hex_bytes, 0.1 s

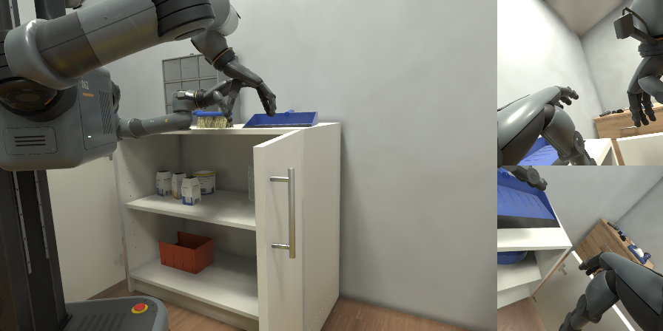R 1 -1 892, 0 100 0, 100 0 10, 96, tips 17 -13 122, 29 106 123, 6 107 125, -18 107 121. L -17 -36 1049, 77 50 -39, -59 79 -16, 96, tips 17 25 116, 30 -118 116, 6 -119 117, -19 -119 113. Camera 834, -1 16 99, 100 3 0

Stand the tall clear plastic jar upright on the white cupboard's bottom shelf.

80080080080080080000080080080080080080080080080080080080084E8DE83281E87B840000800800800800800800800800800800800800
